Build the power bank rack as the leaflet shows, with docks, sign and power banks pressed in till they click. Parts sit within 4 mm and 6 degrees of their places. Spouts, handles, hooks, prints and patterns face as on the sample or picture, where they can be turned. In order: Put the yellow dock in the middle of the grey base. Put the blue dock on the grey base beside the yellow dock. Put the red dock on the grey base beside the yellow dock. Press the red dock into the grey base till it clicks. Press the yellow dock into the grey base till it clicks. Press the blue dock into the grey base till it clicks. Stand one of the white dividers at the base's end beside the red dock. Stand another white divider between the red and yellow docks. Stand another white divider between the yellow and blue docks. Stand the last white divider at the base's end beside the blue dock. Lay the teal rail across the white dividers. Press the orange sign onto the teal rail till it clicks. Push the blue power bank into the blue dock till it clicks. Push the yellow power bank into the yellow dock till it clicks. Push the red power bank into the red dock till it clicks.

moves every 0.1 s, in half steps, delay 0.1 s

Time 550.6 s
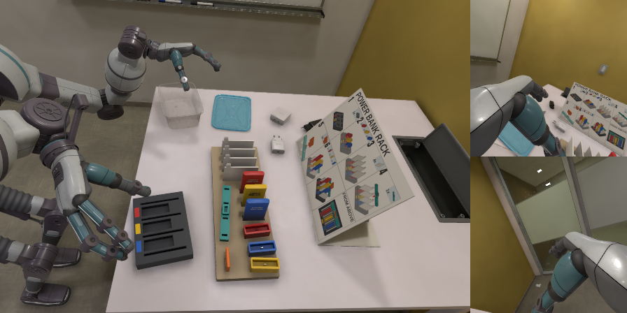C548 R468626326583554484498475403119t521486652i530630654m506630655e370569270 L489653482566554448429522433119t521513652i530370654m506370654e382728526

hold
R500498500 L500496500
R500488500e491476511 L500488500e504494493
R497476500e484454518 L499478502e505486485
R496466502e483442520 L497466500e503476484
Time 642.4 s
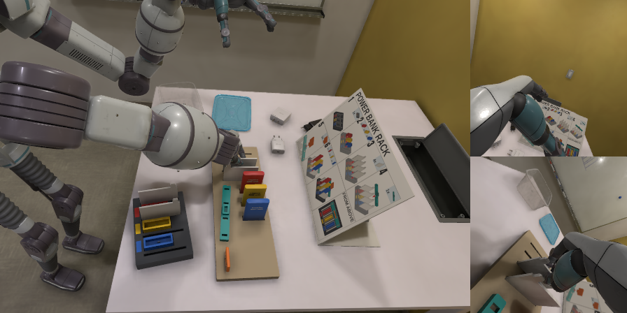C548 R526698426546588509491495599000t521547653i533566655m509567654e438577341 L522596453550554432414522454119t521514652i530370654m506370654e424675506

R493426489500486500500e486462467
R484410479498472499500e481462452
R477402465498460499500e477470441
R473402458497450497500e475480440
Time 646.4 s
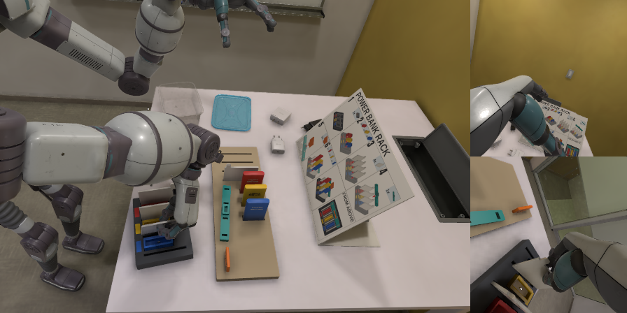C548 R473689355442582501527520406000t521547653i535565655m508567654e428575314 L522596453550554432414522454119t521514652i530370654m506370654e423675506

hold
hold
R500498500
hold
hold
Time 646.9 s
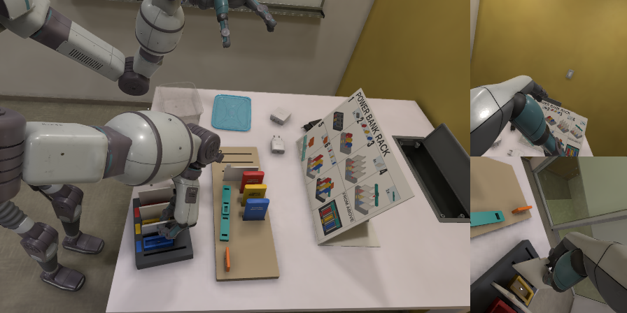C548 R473688355442582501526520406000t521547653i535565655m508567654e428575314 L522596453550554432414522454119t521514652i530370654m506370654e423675506

hold
R499504502493504502500
R500510503486508504500
R500512503489506504500
R502510501
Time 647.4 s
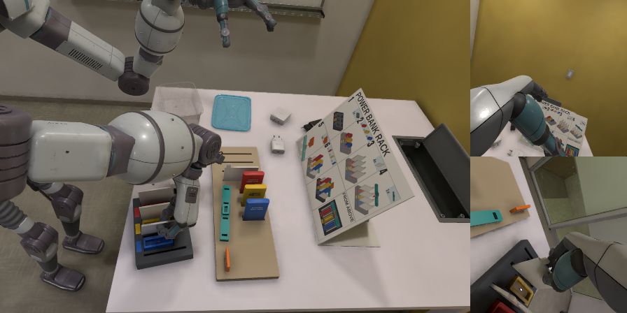C548 R473690356441581499523515404000t521547653i535565655m508567654e430577318 L522596453550554433414522454119t521514652i530370654m506370654e423675506

R500506497t504526490i495484493
R500504494
R502502491
R505502494
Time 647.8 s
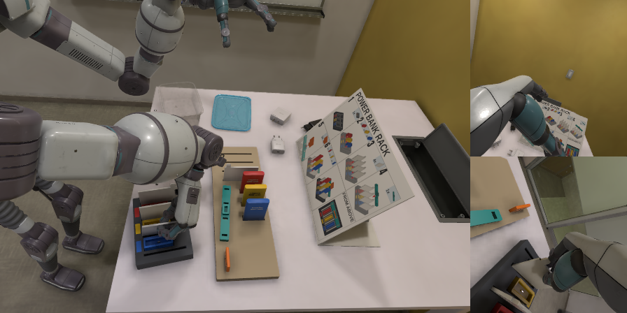C548 R473691355441580498522515404000t521547653i533565654m508567654e430577318 L522596453550554432414522454119t521514652i530370654m506370654e423675506

R504502498
R502502504497500500500
R498498514487500497500
R495498525477500493500
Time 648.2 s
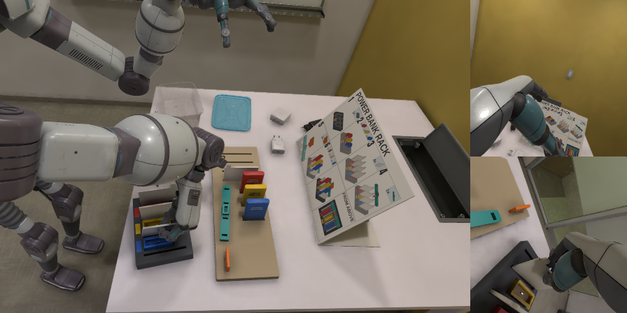C548 R474691355441580497522513403000t520547653i533565654m508567654e431577320 L522596453550554433414522454119t521514652i530370654m506370654e423675506

R495498530472500492500
R494500529472500492500
R496500517483498496500
R498500506493498499500
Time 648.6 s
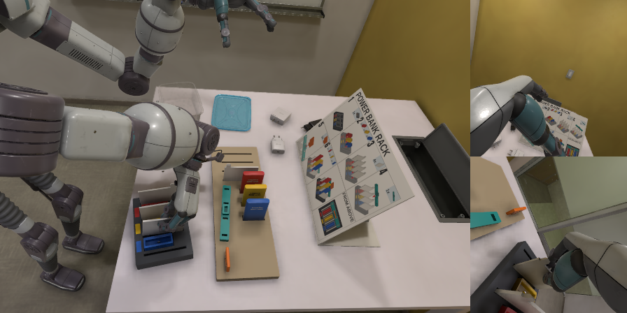C548 R473691360445582482523493403000t521547653i533565655m508567654e435577331 L522596453550554433414522453119t521514652i530370654m506370654e423675506

hold
hold
hold
R502500501
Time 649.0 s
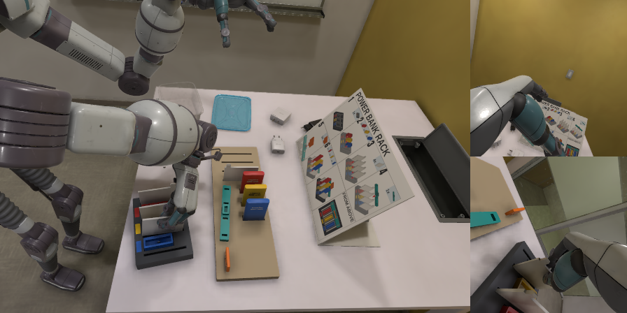C548 R472691360445581480523492403000t521547653i533565655m508567654e435577331 L522596453550554433414522454119t521514652i530370654m506370654e423675506

hold
R502502501
hold
hold
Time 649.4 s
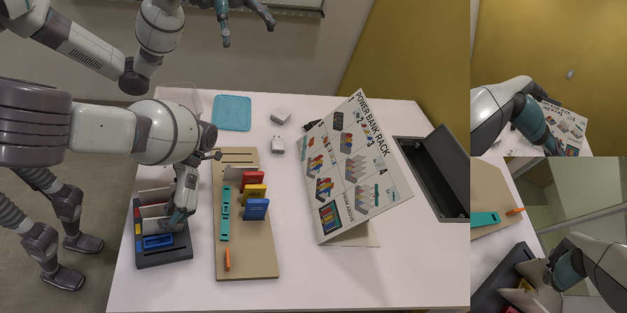C548 R473691360445581480523492403000t521547653i533565655m508567654e435578332 L522596453550554432414522454119t521514652i530370654m506370654e423675506

hold
R497498500502500491500
R497498500504502483500
R496498499505502478500e487494466
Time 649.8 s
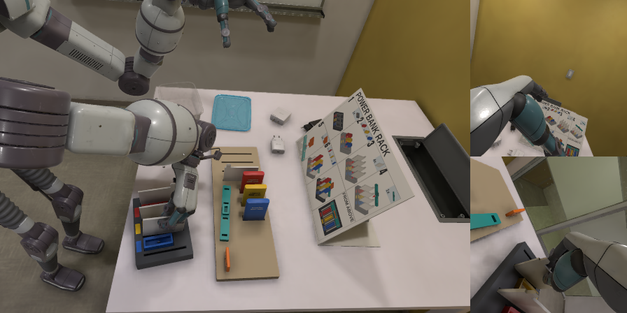C548 R473691360450585482522492403000t521547653i533565655m508567654e434576329 L522596453550554432414522454119t521514652i530370654m506370654e423675506

R494502498505500478500e484508454
R494506498506500481500
R494510498505500485500
R494514500
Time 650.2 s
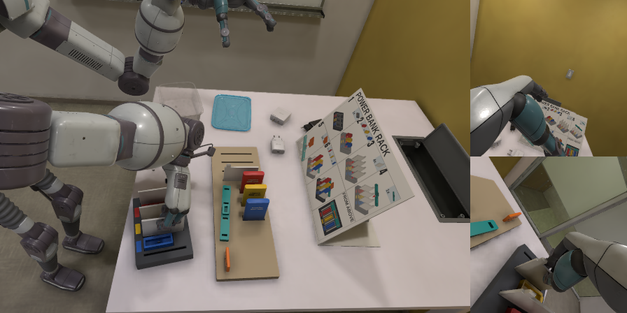C548 R471692360462591485521493403000t520546653i533565655m508567653e432577322 L522596453550554432414522454119t521514652i530370654m506370654e423675506

R494516500500500500500
R500516500498500509500
R503518500495500515500
R502520501497500510500
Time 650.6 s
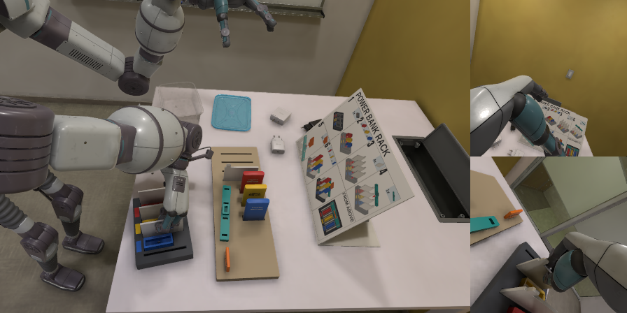C548 R471695360457589483522492403000t521547653i533565655m508567654e433580324 L522596453550554433414522454119t521514652i530370654m506370654e423675506

R500520500499500504500
R500516500t506525490i497483492m500490495
Rt505526489i498487494m500488494
hold
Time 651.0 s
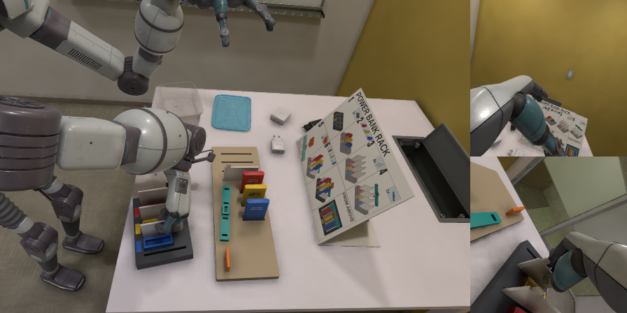C548 R470696360455588483521492403000t520547653i534565654m509567654e433581325 L521596453550554432414522454119t521514652i530370654m506370654e423675506

hold
R502510501t503520493i497490496m498491496
R502504501t501507498i499497499m499497499
Rt500499500i501500500m500501500
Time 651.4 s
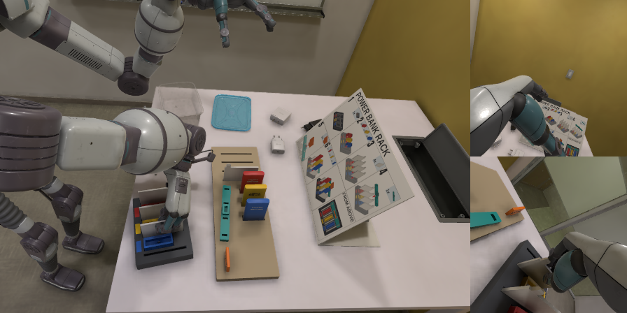C548 R470696360455588483522492403000t520546652i534566654m509567654e433581325 L522596453550554432414522454119t521514652i530370654m506370654e423675506

R501504498i501500500
Ri500501500
R500498500t501500500m500501500
R502478501t501498500i500503500m500503500
